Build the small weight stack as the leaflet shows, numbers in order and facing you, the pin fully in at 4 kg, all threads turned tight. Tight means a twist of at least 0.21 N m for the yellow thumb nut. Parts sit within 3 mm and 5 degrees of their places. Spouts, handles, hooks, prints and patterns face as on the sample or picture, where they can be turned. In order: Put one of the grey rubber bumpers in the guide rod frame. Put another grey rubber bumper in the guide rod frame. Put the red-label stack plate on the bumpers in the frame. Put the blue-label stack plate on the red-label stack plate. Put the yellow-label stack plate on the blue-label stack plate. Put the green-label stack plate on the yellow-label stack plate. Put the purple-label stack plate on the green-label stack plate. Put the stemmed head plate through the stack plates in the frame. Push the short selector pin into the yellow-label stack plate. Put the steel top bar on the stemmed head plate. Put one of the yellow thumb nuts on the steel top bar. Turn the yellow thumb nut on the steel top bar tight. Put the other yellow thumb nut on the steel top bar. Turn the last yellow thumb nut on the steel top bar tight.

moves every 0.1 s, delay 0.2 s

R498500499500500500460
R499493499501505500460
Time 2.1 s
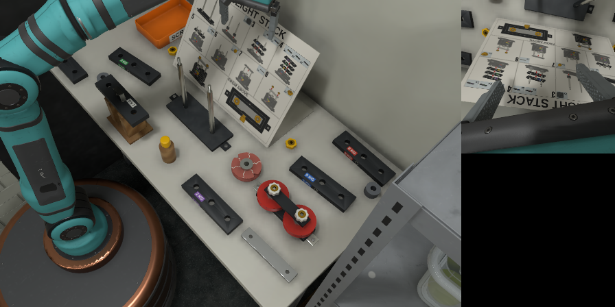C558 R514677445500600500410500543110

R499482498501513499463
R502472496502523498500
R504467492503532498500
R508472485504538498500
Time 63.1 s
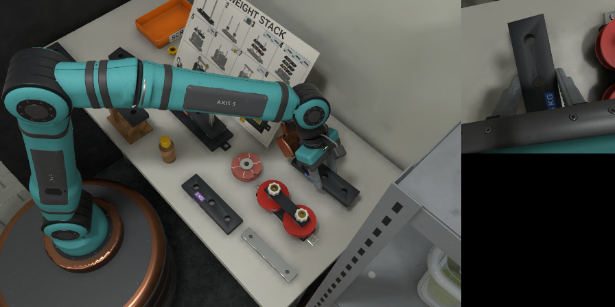C558 R564734377531590470431500428052

R488431507500501499500
R477437513
R467443520500502499500
R457455526
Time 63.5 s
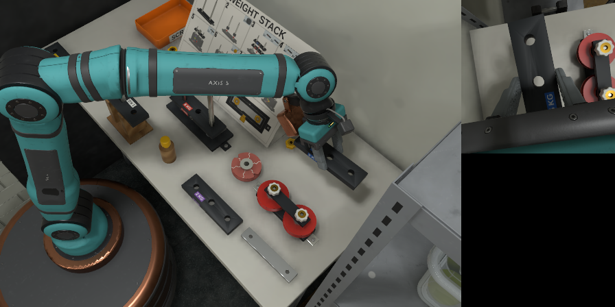C558 R562711378531590470430500429052

R450465530
R445475533500501500500
R443481534
R442483535500501500500
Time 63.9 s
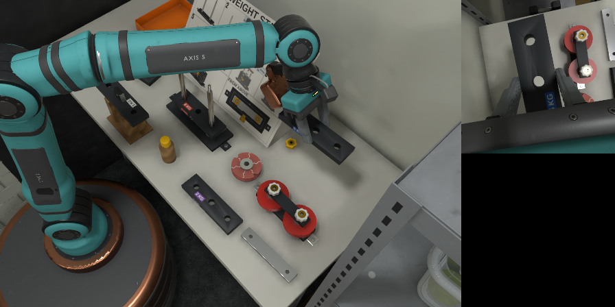C558 R548697387531590469429500430052

R442485535
R442485536500501500500
R442485536
R442485536500501500500
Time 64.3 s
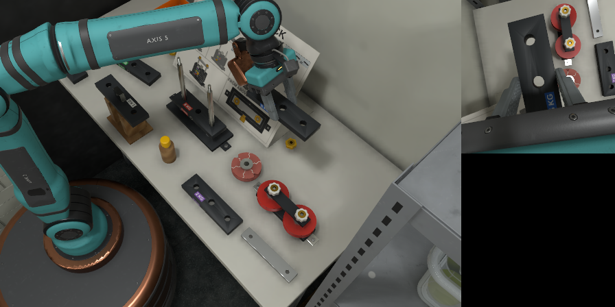C558 R529692399531590469428500431052

R441485535
R441485535500501499500
R442486535500501500500
R442486536
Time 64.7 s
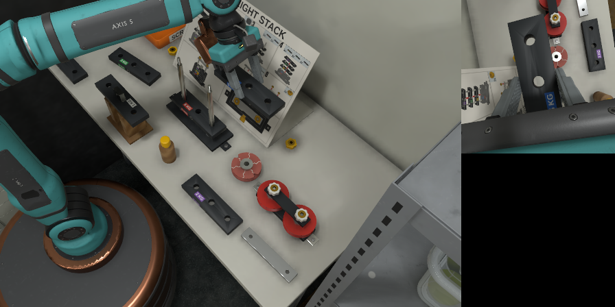C558 R510687411530590468427500431052

R443489535500501500500
R448501532
R457515526500501500500
R472524517500501500500
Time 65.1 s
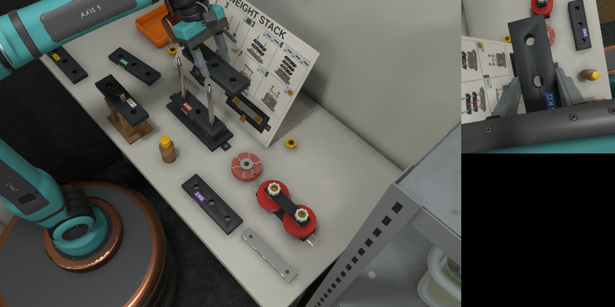C558 R491683422530590468426500432052

R485524509
R494516503
hold
hold
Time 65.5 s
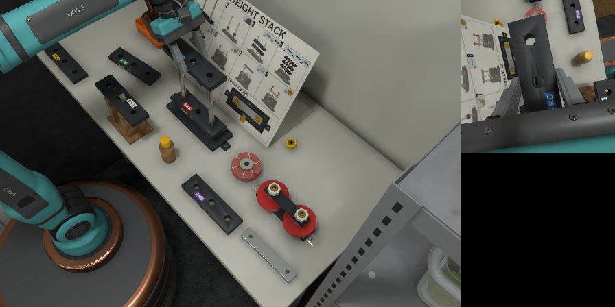C558 R481690428530590467426500433052

hold
hold
R498505500
R498512500
R497517501
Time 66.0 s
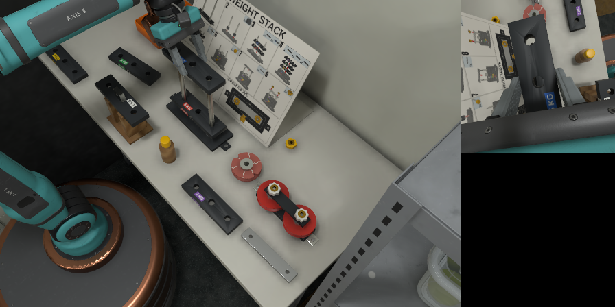C558 R481692428529590467426500433052

R497516502
R497513502
R497510501
hold
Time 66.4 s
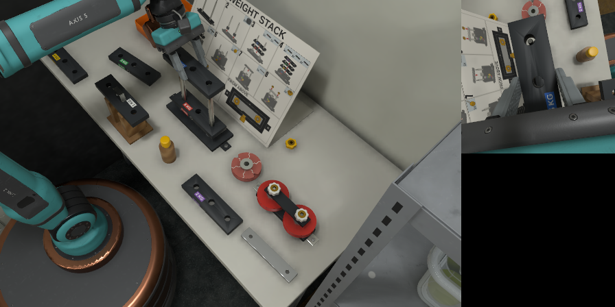C558 R481698429530590467426500433052

hold
R499498500
hold
hold
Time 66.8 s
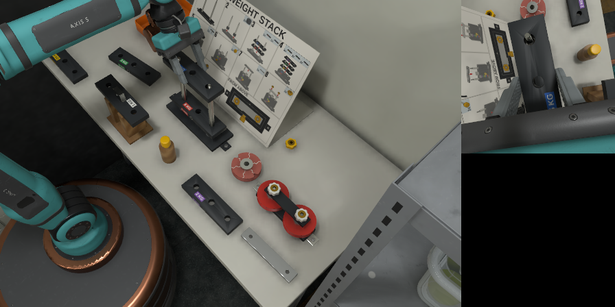C558 R481700429529590467426500433052

hold
hold
R499499499
hold
hold
R499502499500500500510
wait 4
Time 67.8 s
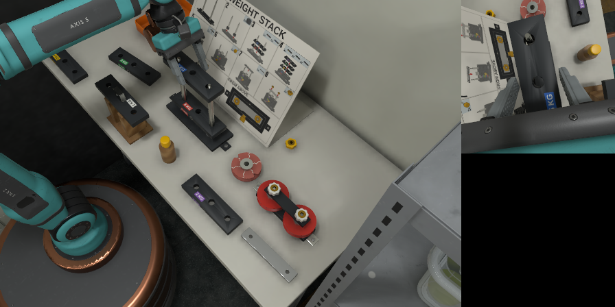C558 R481700429530590467426500433062

hold
R498500501497500497500
R495500505492500493500
R491500509488500489500
R489500511485500487500
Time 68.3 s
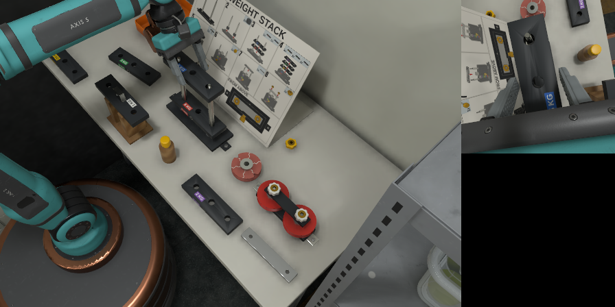C558 R480700429532588465426500433062

R489499511485501487500
R489499510486501487500
R492499509489500490500
hold
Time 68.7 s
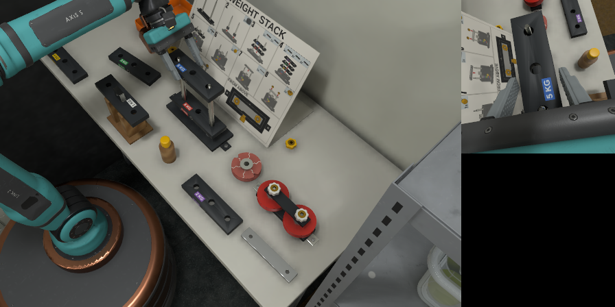C558 R477700433544575450425500434062

hold
hold
R499501499500500500500
hold
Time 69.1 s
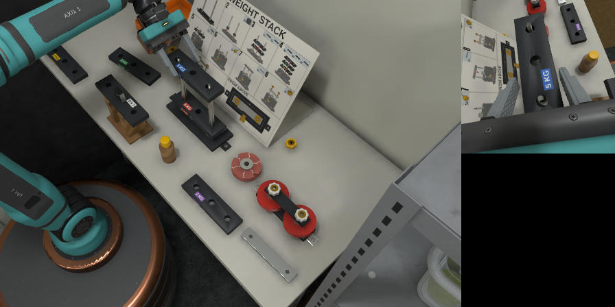C558 R476700435548570446425500433062

R499501499500500500474
R499500498
hold
R499500498
hold
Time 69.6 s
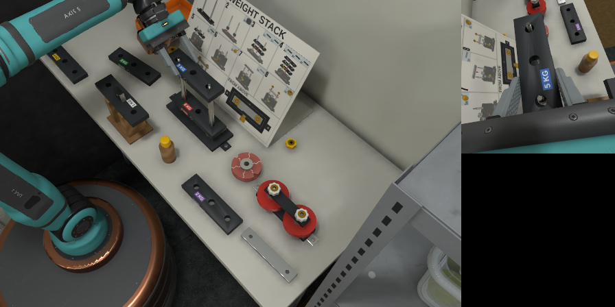C558 R476700435548569446426500433052

R500499498499501499500
R500498498
R501498498
R501498498499500499500
